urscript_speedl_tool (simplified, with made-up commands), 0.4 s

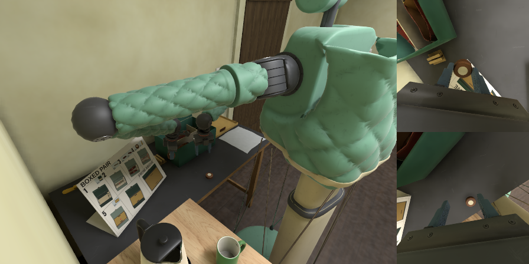R 38 767 999, 0 100 1, 95 0 32, 65. L -140 735 936, -9 98 18, 17 19 -97, 42. Base. Camera 1707, 1 53 85, 100 -1 0

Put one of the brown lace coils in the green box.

right: speedl(in_tool([-0.110, 0.027, 0.066, 0.00, -0.01, -0.60]), a=5)
right: rq_move(104)
left: speedl(in_tool([0.125, -0.209, 0.008, 0.10, -0.05, -0.28]), a=5)
left: rq_move(181)
set_base([0.000, 0.000, 0.000])
